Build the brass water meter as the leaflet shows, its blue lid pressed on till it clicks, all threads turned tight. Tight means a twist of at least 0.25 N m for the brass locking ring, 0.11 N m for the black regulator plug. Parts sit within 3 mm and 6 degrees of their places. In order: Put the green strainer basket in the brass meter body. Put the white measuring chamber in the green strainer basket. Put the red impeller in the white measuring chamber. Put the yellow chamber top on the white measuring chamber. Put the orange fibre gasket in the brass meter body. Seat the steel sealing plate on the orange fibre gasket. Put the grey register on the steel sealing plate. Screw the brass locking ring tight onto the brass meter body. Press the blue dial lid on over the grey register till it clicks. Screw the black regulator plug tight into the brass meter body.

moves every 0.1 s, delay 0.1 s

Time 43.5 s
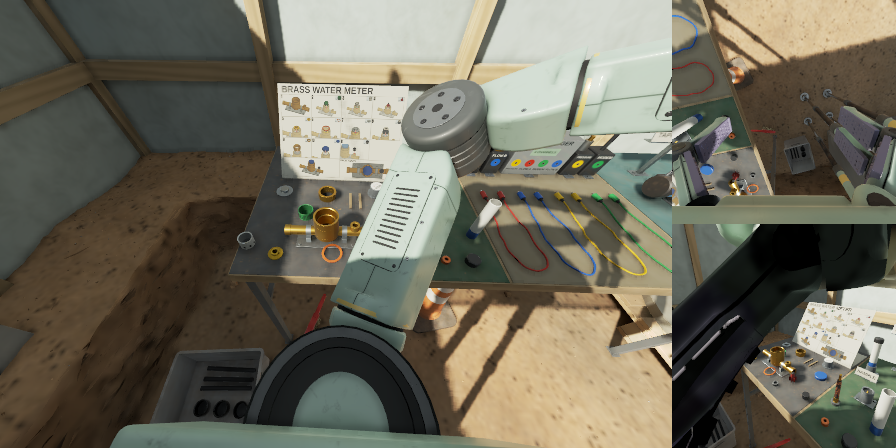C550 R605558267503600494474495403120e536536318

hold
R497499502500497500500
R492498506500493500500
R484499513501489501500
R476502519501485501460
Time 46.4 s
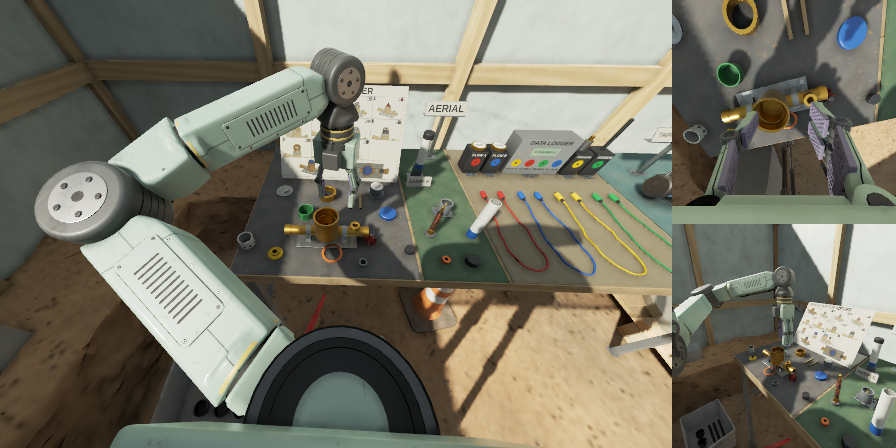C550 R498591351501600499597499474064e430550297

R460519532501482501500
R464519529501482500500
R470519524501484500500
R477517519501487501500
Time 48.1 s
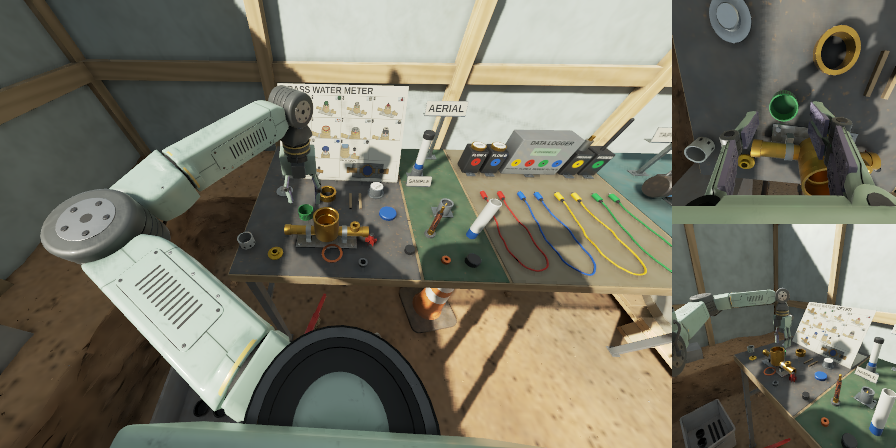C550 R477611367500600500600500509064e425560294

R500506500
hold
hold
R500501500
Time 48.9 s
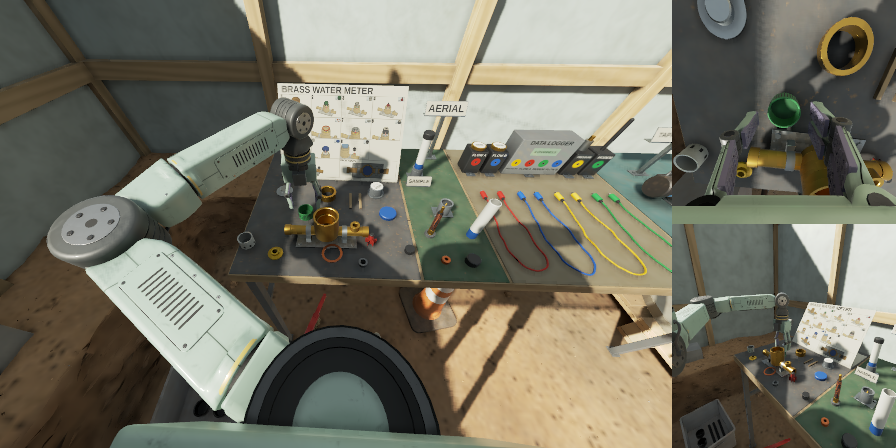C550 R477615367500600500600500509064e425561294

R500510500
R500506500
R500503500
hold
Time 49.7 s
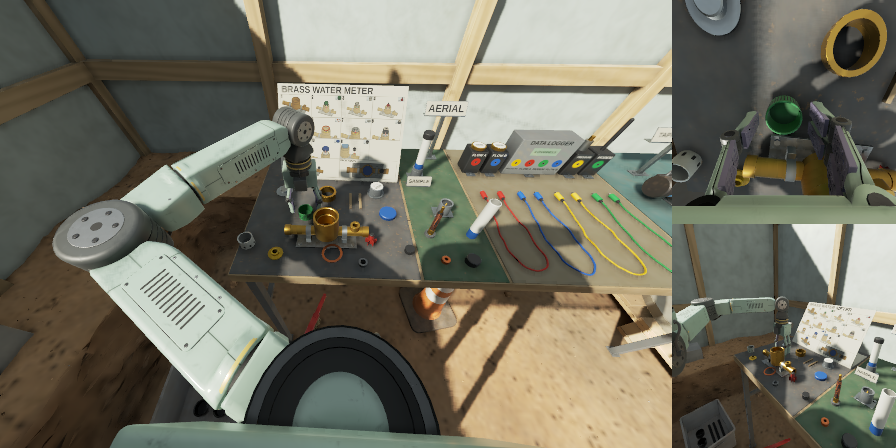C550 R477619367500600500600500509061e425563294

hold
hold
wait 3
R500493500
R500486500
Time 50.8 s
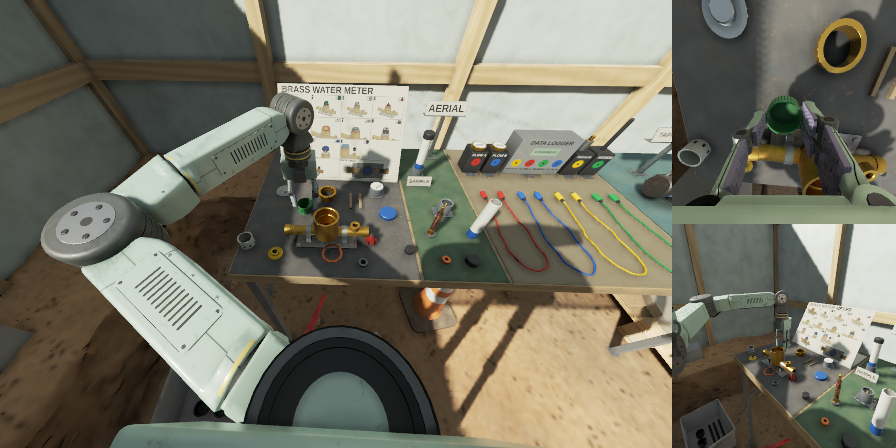C550 R477610366500600500600500509045e425559293

R520459474
R524464469
R524477469
R524487470
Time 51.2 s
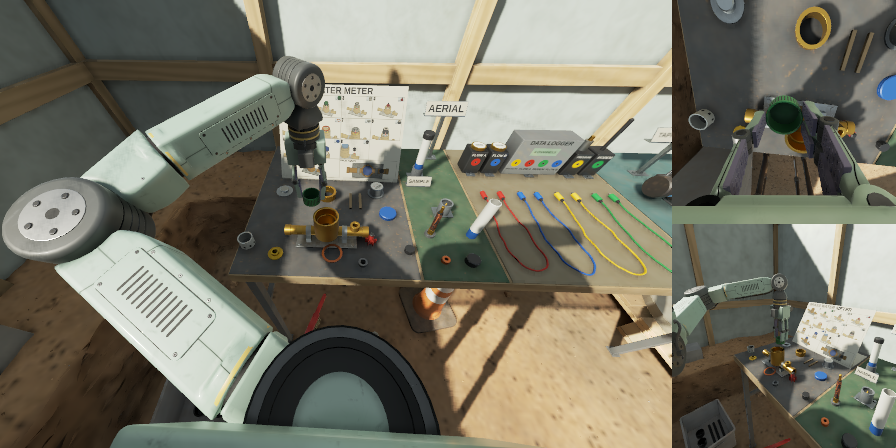C550 R485593357500600501600500509045e426550290

R519500476
R513510484
R506514492
R502512497
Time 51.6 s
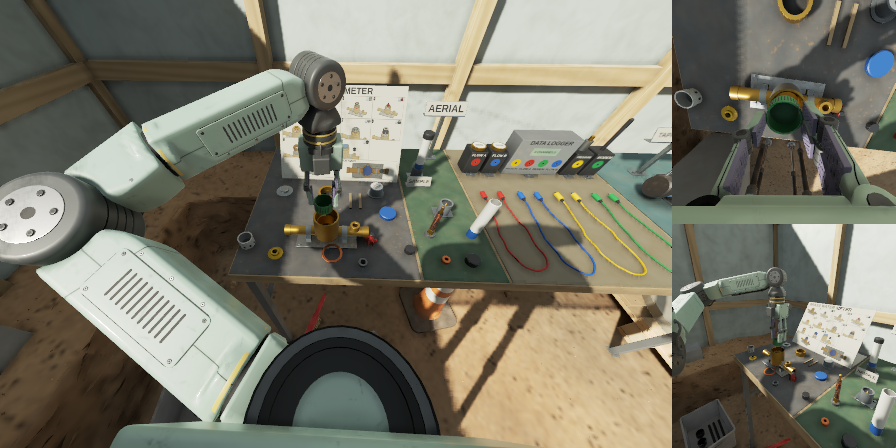C550 R493591347499600501600500509045e426548289

R500506500
hold
hold
hold
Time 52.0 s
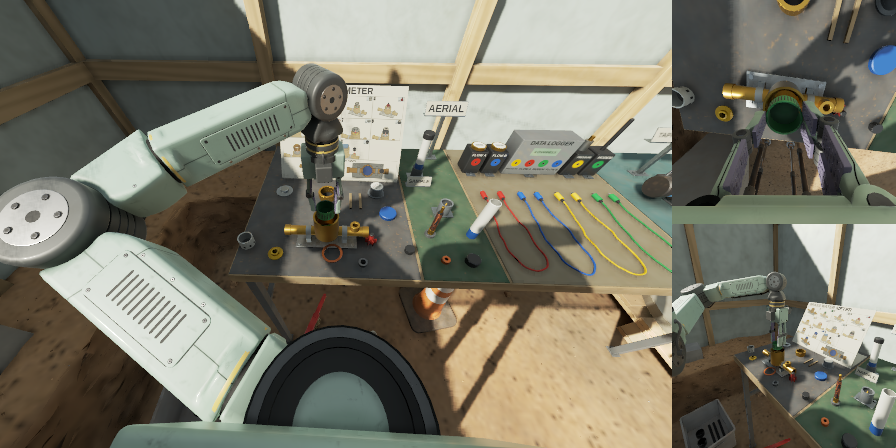C550 R493594346500600500600500509045e425549289

R500502500
R501505500
R501509500
R501513500
R500514500
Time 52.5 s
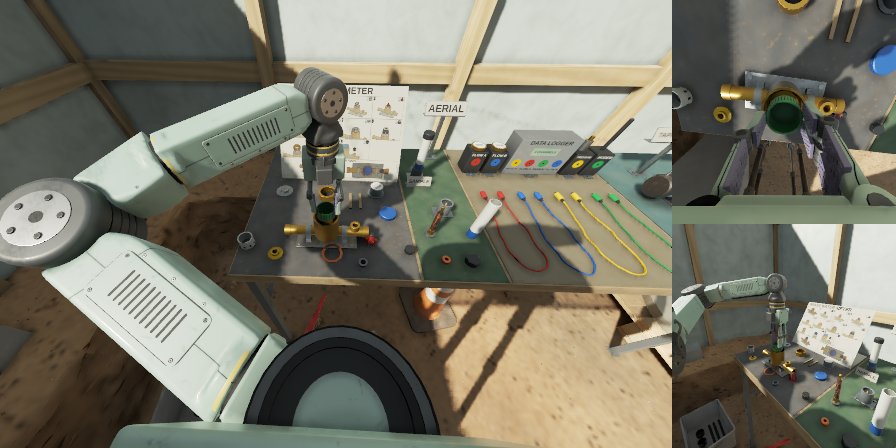C550 R493596346500600500600500509045e425550289

R500512500
R499508500
R500505500
R500502500
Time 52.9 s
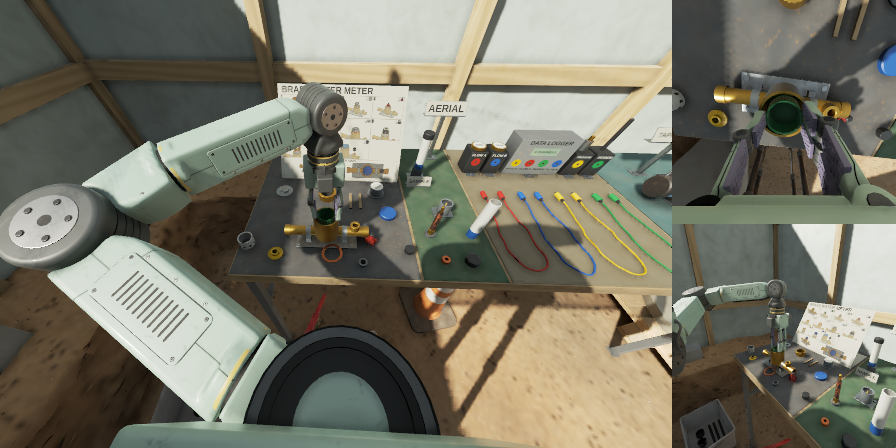C550 R493601346500600500600500509045e424552289

hold
hold
R500500500500500500508
hold
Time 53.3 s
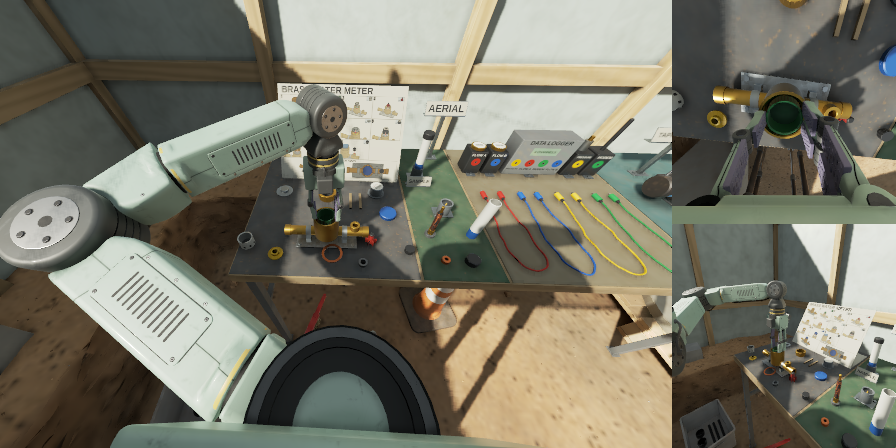C550 R493602346500600500600500509045e424552289

hold
hold
hold
hold
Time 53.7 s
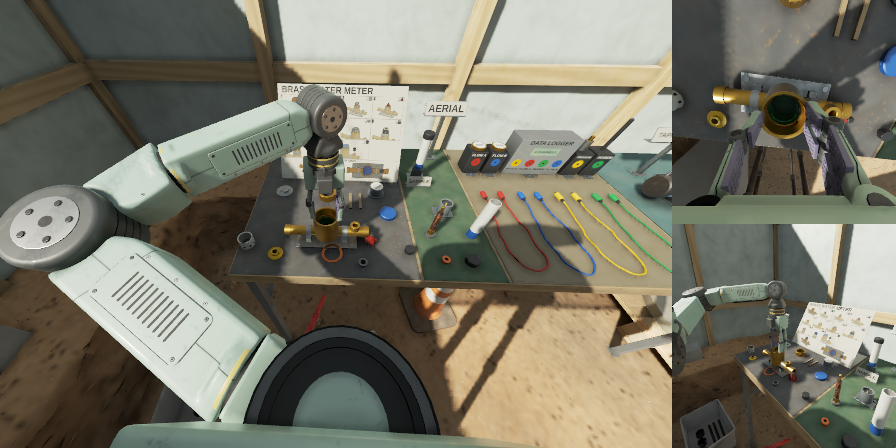C550 R493602346500600500600500509053e424552289

R499495500
R496490500
R485490498
R472494497500501500505
R459499496500502500500
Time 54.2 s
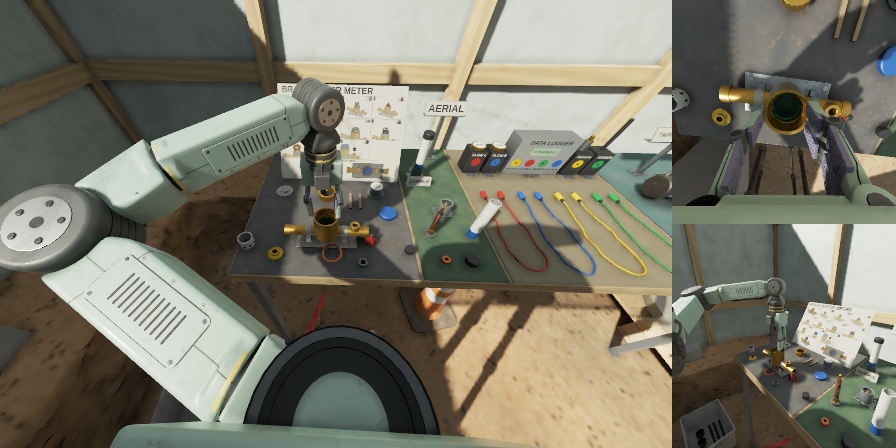C550 R491599346500600500600500509053e424551287

R451503495500502500500e484504465
R446507494500502500500e486499461
R444509494500502500500e487502461
R443511494500503500500e488510465
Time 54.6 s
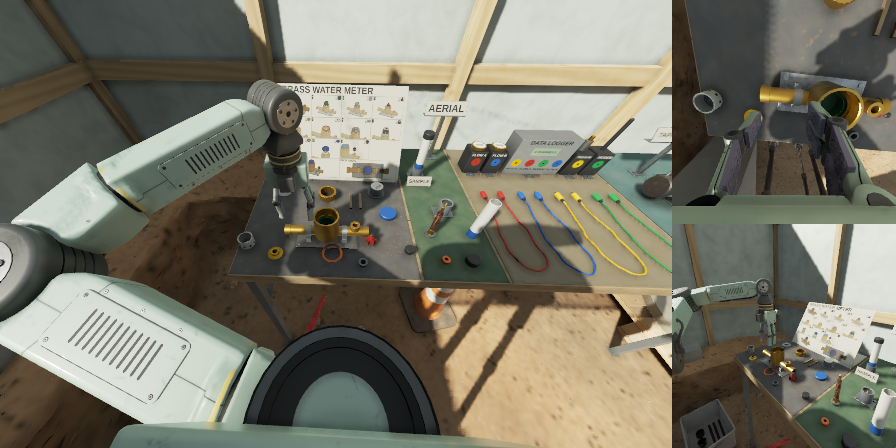C550 R472600344500600500600500506058e417553273

R443513494e489515468
R448514494500502501500
R455515495500502501500
R464516496500502501500
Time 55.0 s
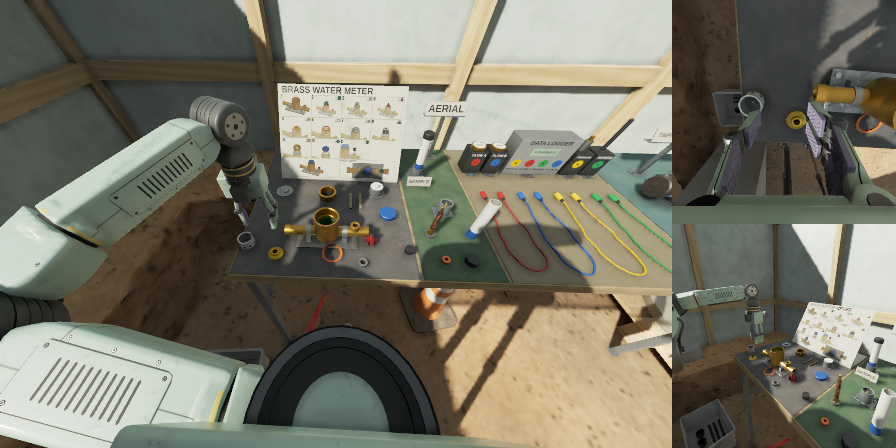C550 R449605342501600500600499503058e413558260

R473515498500502501500
R485513499
R495510499
R500506500
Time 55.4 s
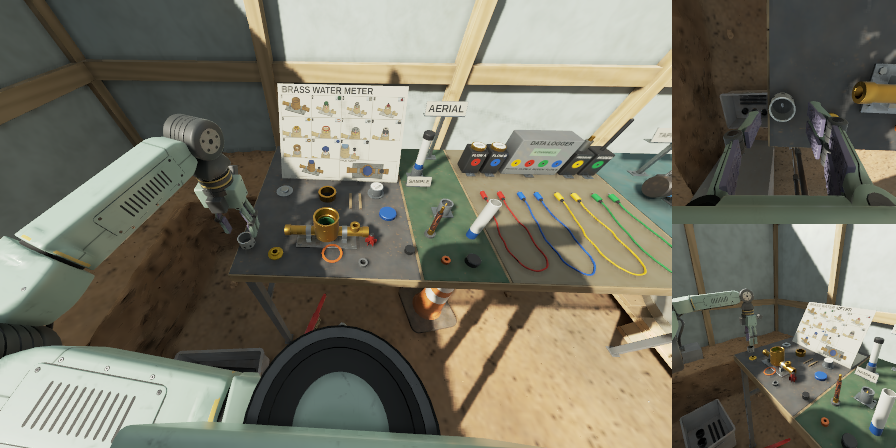C550 R438611340500600500600500500058e411562255

hold
hold
R500500500
R500501500
R500504500
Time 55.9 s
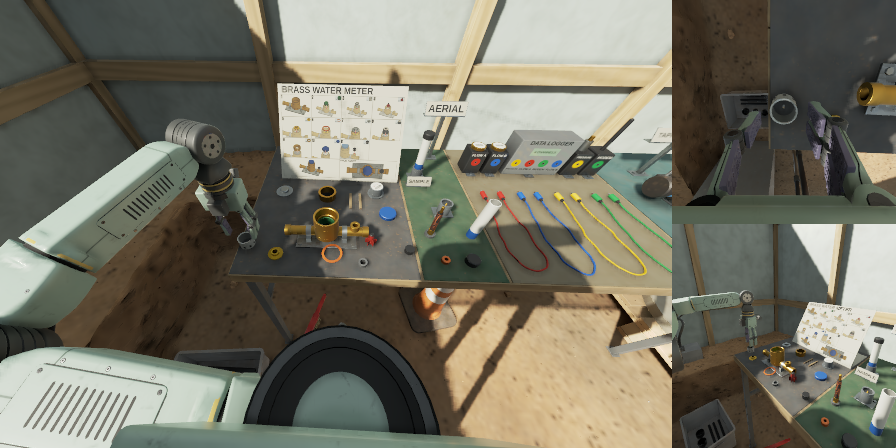C550 R438613340500600500600500500058e411563255

R500508499
R500511499
R500512500
R500510500
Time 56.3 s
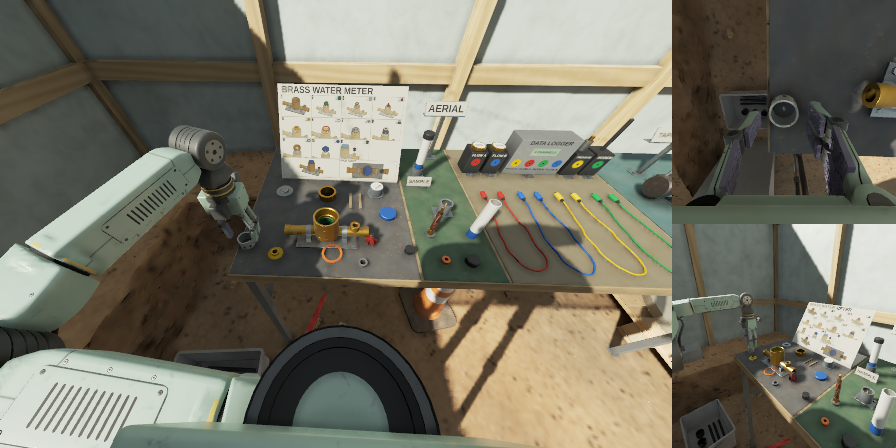C550 R438616340500600500600500500058e411564254

R500506500
R500503500
hold
hold
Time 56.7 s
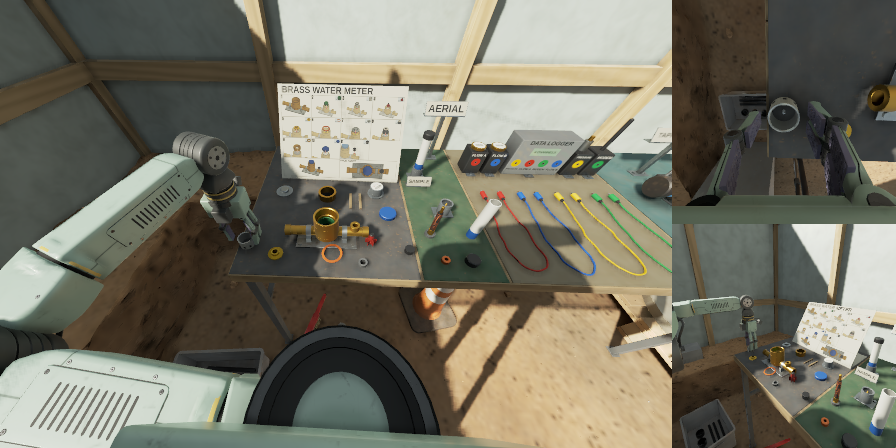C550 R438618340500600500600500500058e411566254

R500499500500500500480
hold
hold
hold
hold
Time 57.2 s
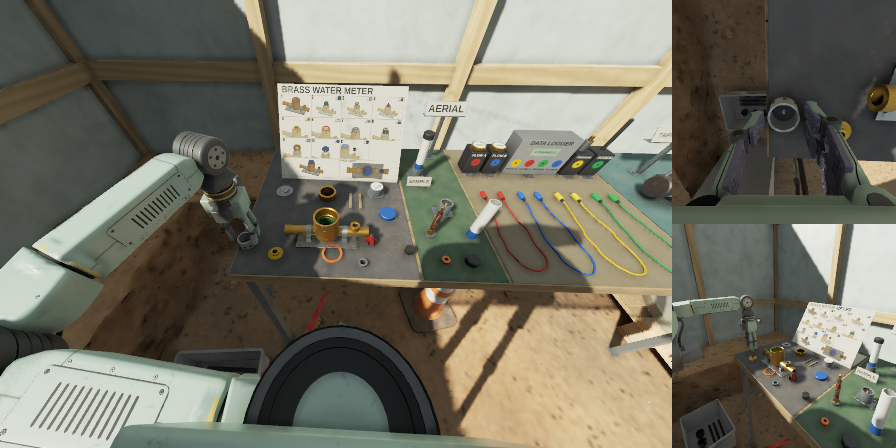C550 R438618340500600500600500500047e411566254

hold
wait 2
R500495500
R501488500
R508481501
